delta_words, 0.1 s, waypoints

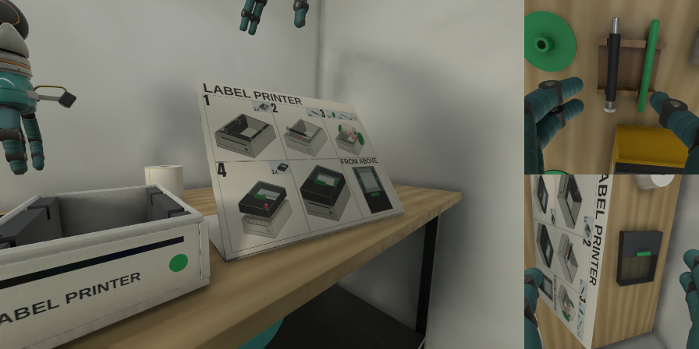R 17 -241 420, -20 95 25, -62 -32 72, 126, tips 0 -75 146, 12 74 147, -12 74 147. L -422 24 364, 3 100 3, 65 0 -76, 62, tips 0 45 146, 12 -34 147, -12 -34 147. Base. Head 6 7. Camera 144, 0 12 99, 100 0 0

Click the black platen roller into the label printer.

R right 0 tipaway 0 L right 4 down 33 away 1 tipnear 2 cw 2 tipleft 2 close 17t500486500i500505500m500505500 B500500500 E499500
